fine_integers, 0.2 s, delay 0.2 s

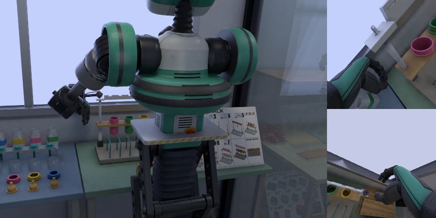R 575 -126 414, 1 -1 -100, 98 -20 1, 38, tips 15 20 125, 24 74 126, 7 74 125, -10 40 66, -22 39 59. L 603 245 148, 0 0 -100, -96 29 0, 22, tips 16 -27 125, 24 -64 126, 6 -63 125, -10 -42 57, -22 -41 51. Base. Camera -945 391 724, 89 -33 -31, -32 -94 6
57462,-12606,41419,24266,19757,-52,3832,1472,2039,12465,2390,7378,12582,652,7365,12528,-975,4018,6575,-2158,3913,5939,60296,24466,14841,-18708,25198,-32,2177,1582,-2695,12470,2350,-6399,12552,643,-6346,12533,-985,-4230,5661,-2171,-4114,5120,0,0,0

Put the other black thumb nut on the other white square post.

57463,-12613,41473,24266,19755,-47,3862,1463,2036,12467,2386,7398,12579,649,7431,12525,-980,4020,6579,-2130,3846,5860,60310,24674,23749,-23474,20817,48,622,1583,-3845,12170,2350,-5799,12452,643,-5845,12333,-985,-4331,5561,-2171,-4214,5119,1,7,-1
